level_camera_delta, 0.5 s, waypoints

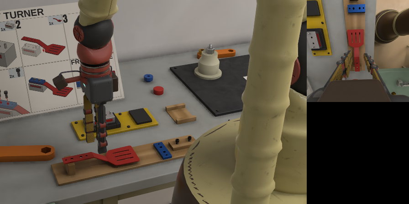R -109 689 995, 1 100 -1, 39 -1 -92, 42. Camera 1594, 2 51 86, 100 -3 0

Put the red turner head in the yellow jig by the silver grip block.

R501537506500501501500
